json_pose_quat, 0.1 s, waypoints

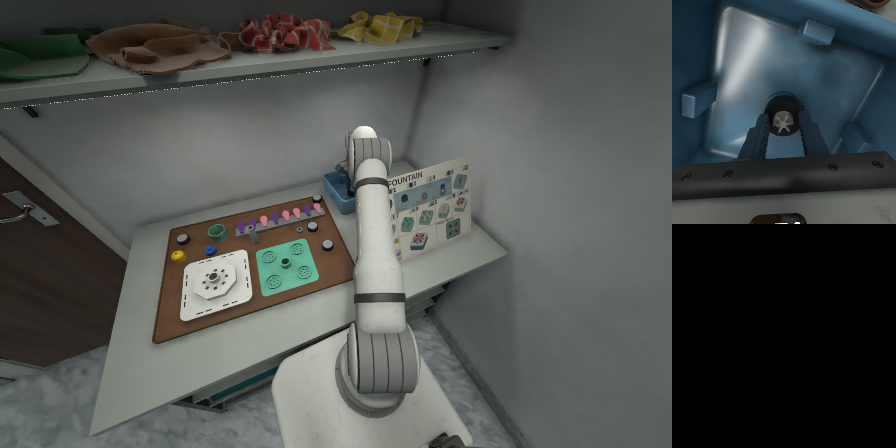R 715 -289 46, 1 0 -100, 91 42 1, 33. Base. Camera -4 117 706, 61 -28 -74, -41 -91 0
{"arm": {"position": [0.715, -0.289, 0.046], "rotation": [0.003, 0.537, 0.844, 0.001], "gripper": 0.033}, "base": [0.000, 0.000, 0.000]}

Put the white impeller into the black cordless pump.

{"arm": {"position": [0.715, -0.289, 0.047], "rotation": [0.003, 0.538, 0.843, 0.001], "gripper": 0.036}}
